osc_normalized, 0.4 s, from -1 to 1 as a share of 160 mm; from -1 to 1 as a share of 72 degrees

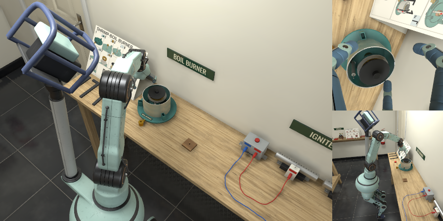R 467 272 219, 34 22 -92, 94 -13 31, 102, tips 0 -64 147, 49 29 147, -49 28 147. Base. Camera -353 -553 1330, 50 41 -76, 63 -77 0

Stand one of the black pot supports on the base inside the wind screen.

[-0.143, 0.455, 0.080, 0.245, -0.018, -0.205, 0.02, 0.000, 0.073, -0.003, -0.078, -0.045, -0.048, 0.081, -0.047, -0.051, 0.000, 0.000, 0.000]
